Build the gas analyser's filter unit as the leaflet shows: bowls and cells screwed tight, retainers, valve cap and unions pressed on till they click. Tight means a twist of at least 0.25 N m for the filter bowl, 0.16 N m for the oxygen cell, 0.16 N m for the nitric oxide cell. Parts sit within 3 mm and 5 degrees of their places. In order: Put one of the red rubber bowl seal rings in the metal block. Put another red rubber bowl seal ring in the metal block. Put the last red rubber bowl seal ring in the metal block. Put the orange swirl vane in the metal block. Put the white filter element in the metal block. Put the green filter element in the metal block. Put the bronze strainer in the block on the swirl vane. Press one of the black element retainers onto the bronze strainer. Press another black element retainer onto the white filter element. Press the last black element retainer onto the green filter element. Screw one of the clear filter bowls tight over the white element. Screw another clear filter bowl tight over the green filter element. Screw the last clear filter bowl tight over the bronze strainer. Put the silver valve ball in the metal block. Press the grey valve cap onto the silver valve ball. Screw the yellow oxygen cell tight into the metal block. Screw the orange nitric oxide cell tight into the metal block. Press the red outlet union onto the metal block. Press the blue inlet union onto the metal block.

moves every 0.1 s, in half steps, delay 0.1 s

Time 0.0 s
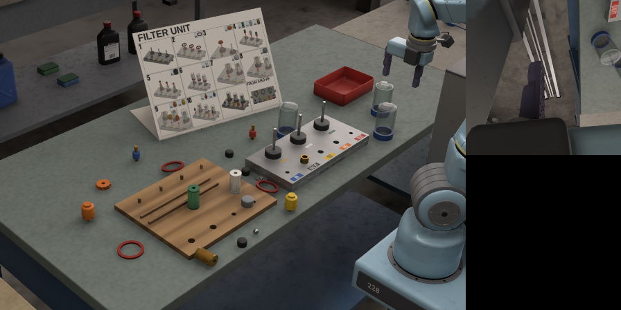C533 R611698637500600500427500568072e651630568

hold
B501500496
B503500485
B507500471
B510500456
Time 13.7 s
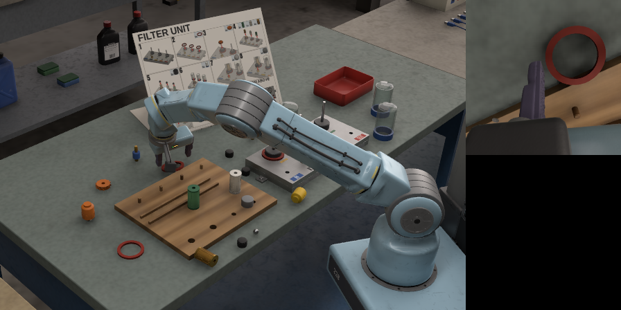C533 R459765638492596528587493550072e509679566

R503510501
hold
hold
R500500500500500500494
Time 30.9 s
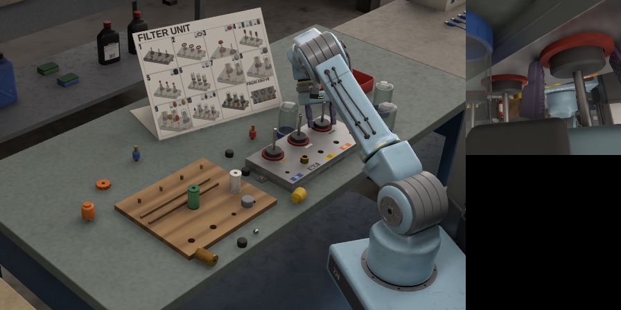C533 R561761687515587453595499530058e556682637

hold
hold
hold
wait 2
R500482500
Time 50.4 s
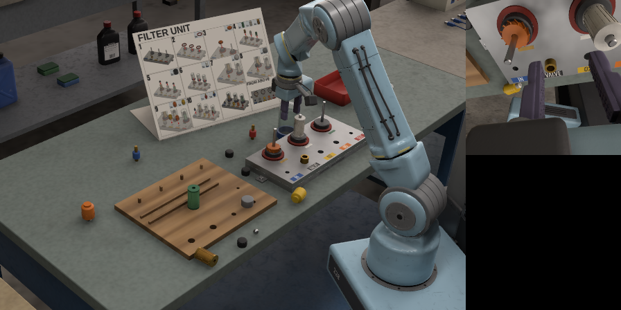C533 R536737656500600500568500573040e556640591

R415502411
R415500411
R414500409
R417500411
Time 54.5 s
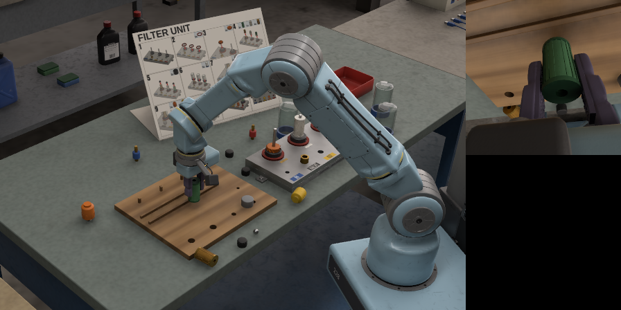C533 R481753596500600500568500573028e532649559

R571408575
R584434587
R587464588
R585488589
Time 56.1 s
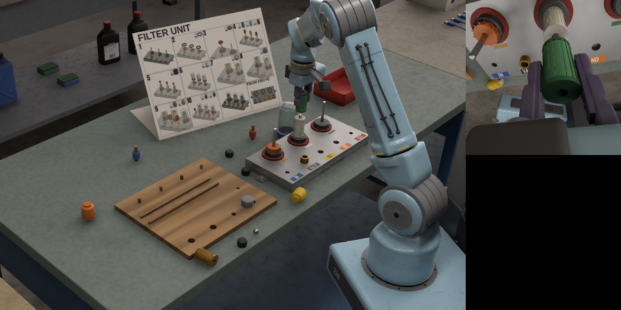C533 R549732671500600500568500574028e561642600

R570500573
R548506550
R526510526
R508508510
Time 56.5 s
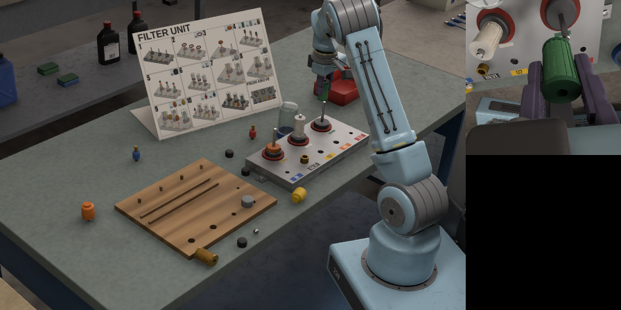C533 R564733686500600499568501574028e566647612

hold
hold
R500504500502502499500
R501508502
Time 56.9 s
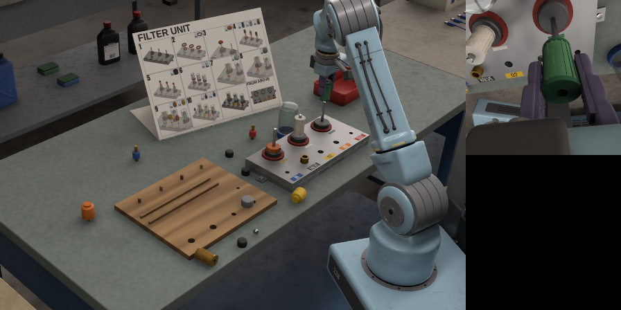C533 R565734688500600500568500573028e566648613

R500512500
R500514500
R500520500
R500530500
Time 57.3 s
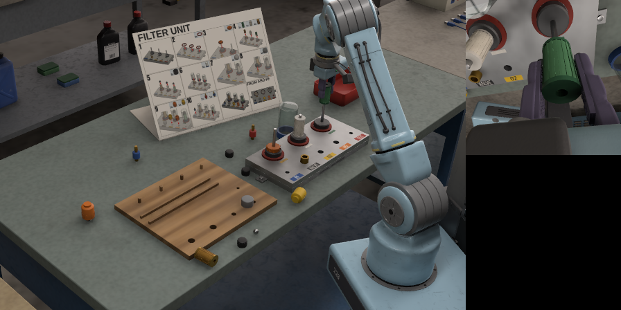C533 R565737688500600501568500573028e566649614

R500550500e487520516
R500566500e484528524
R498558501
R500538500
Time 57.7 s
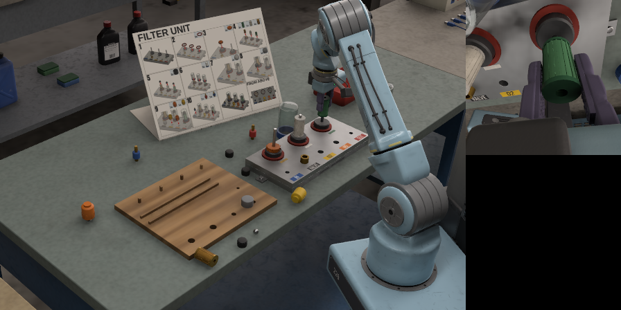C533 R565748688500600500568500573028e563653617

R500518500
hold
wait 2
R500500500
R500500500500500500515
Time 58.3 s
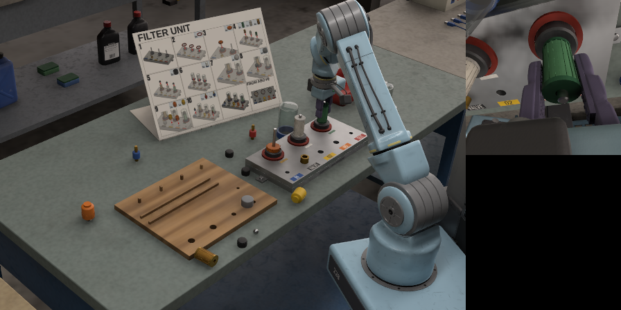C533 R565752688500600501568500573028e562655619

R499500498500500500509
hold
hold
hold
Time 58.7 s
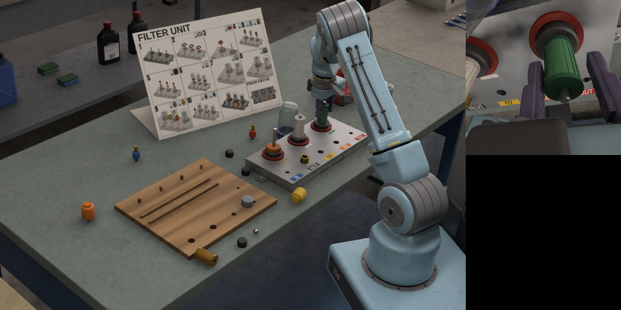C533 R565752687500600501568499573037e562655619

hold
hold
R500484500
R499464498
R499440498
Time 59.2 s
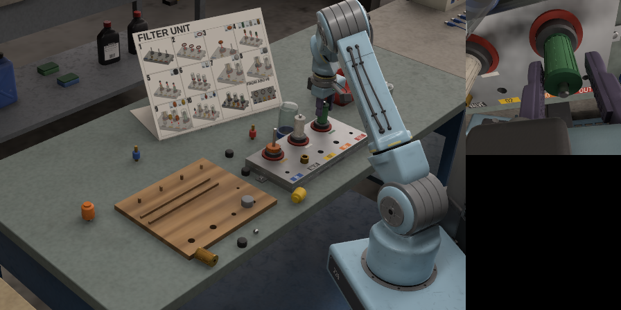C533 R565749687500600501568499573037e563654619

R499428496500500500504
R491446482
R478476461500498500500
R460496432
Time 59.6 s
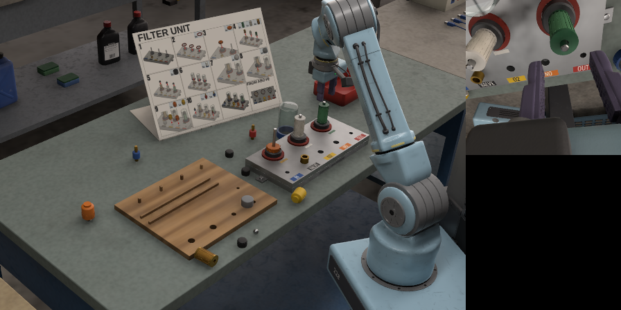C533 R563737685500600501568499573041e564648612

R448498407498498501500
R442500392498496501500
R441502390
R438502389500498500500
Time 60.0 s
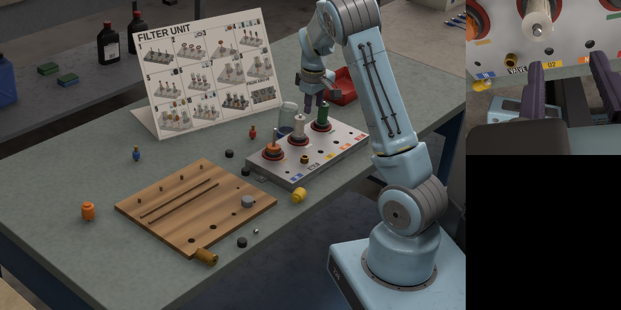C533 R552737664500600500567500575041e563641599

R438500389500496500500
R438500389
R438500387498498501500
R438500389498498501500
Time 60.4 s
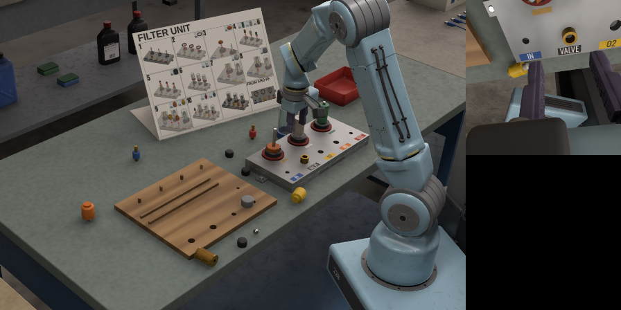C533 R540737639500600501565500576041e563634582

R439500391498496501500
R438502389
R438502389498496501500
R439500391
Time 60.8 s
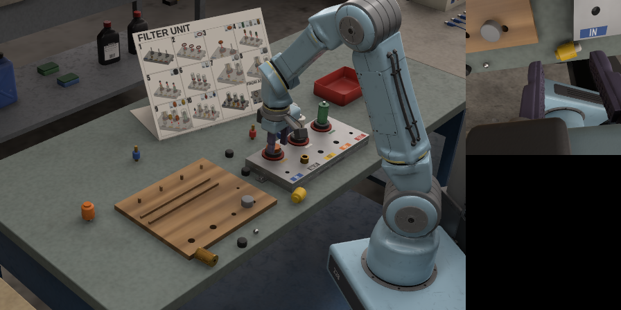C533 R527737615500600500564500577041e565630569

R438500389500498500500
R439500391500498500500e491500450
R438500387497496499500
R438500389
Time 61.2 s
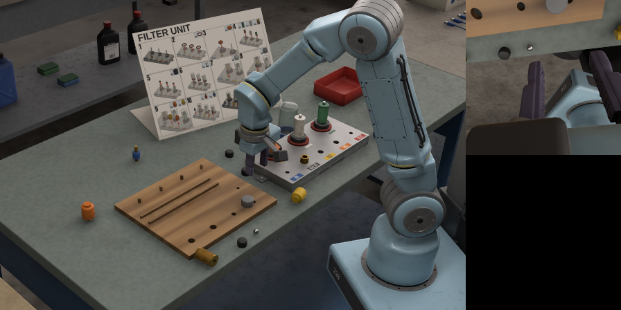C533 R514737590500600500562500578041e565629559

R440504393498498501500
R439524391500496500500
R439548391500496500500
R441574395
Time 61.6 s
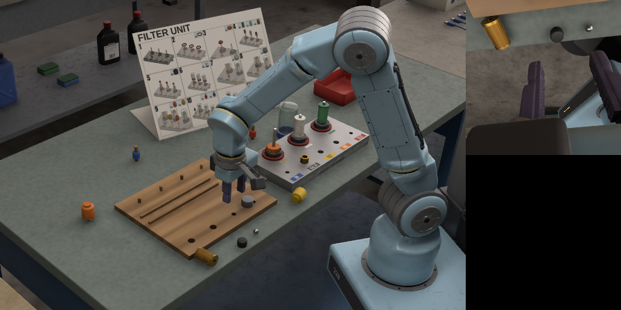C533 R501741566500600500560500580041e559632549

R448584407499498503500
R464566437
R482538466
R493516488
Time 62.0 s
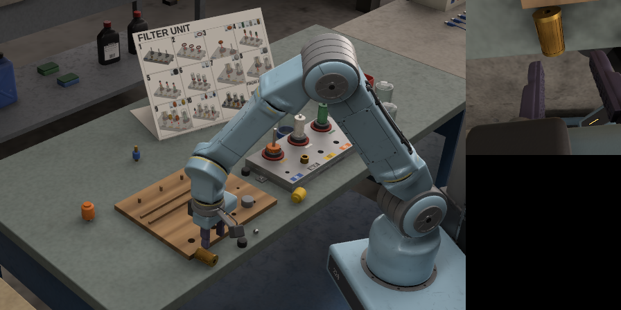C533 R492756548500600500559500580041e545641538

R497506499
hold
hold
R500506500499500498500
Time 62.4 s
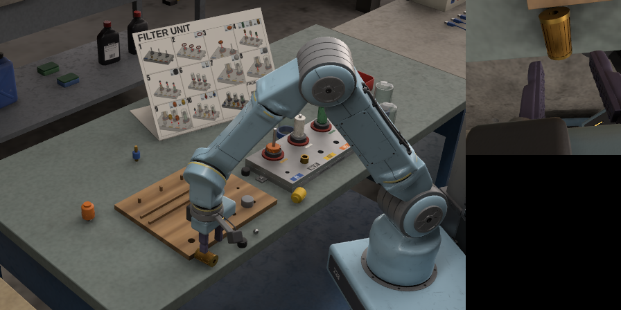C533 R492757548499600500560501580041e543642537

R500518500
R498536501
R501548502
R501540504
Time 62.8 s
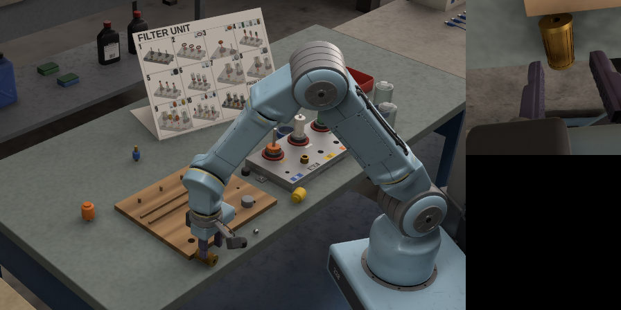C533 R492763548500600499560500580041e540644537

R503524503
R503510501
hold
hold
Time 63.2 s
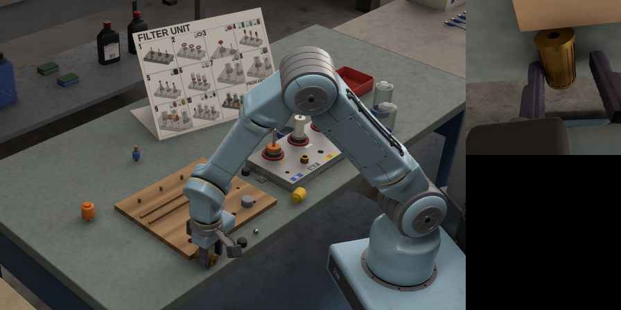C533 R492767548500600499560500580041e536647538

R500500500500500500478
hold
hold
hold
hold
